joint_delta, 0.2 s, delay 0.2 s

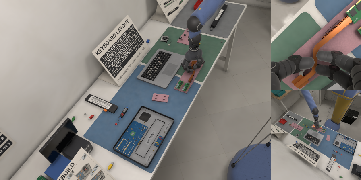R joints 91 17 -124 97 -56 -4 111, 713 -22 32, 1 1 -100, 53 85 1, 3, tips 0 -15 159, 15 10 161, -15 10 161. Torso joints 822. Base. Camera 70 933 1239, 52 -38 -77, -71 -69 -14

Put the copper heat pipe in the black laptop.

R508504507508491505504497t500510494i500493496m500493496
